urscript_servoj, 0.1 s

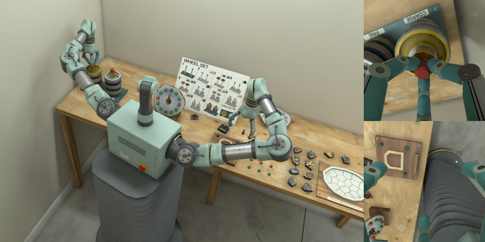R joints 143 63 -113 116 -104 128 16, 352 -331 312, 0 1 -100, -99 17 0, 110, tips 0 -63 147, 54 31 147, -54 31 147. L joints 123 75 -117 59 -129 123 50, 403 678 190, 0 1 -100, -36 93 1, 14, tips 0 13 146, 14 -7 145, -14 -9 146. Torso joints 362. Base. Camera -794 -585 1409, 64 32 -70, 53 -84 10
servoj([2.4990, 1.0984, -1.9687, 2.0266, -1.8153, 2.2404, 0.2770]) # right
rq_move(58) # right
set_thumb([0.000, -0.063, 0.147]) # right
set_index([0.054, 0.031, 0.147]) # right
set_middle([-0.054, 0.031, 0.147]) # right
servoj([2.1537, 1.3057, -2.0387, 1.0219, -2.2488, 2.1444, 0.8799]) # left
rq_move(230) # left
set_thumb([0.000, 0.013, 0.146]) # left
set_index([0.014, -0.007, 0.145]) # left
set_middle([-0.014, -0.009, 0.146]) # left
set_torso([0.362])
set_base([0.000, 0.000, 0.0000])

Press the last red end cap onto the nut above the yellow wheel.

servoj([2.4968, 1.0957, -1.9686, 2.0241, -1.8148, 2.2390, 0.2775]) # right
set_thumb([0.000, -0.064, 0.147]) # right
set_index([0.055, 0.032, 0.147]) # right
set_middle([-0.055, 0.032, 0.147]) # right
servoj([2.1261, 1.3077, -2.0303, 1.0215, -2.2292, 2.1173, 0.8960]) # left
rq_move(255) # left
set_thumb([0.000, -0.008, 0.132]) # left
set_index([-0.012, 0.006, 0.127]) # left
set_middle([0.014, 0.008, 0.125]) # left
set_base([0.000, 0.000, -0.0004])
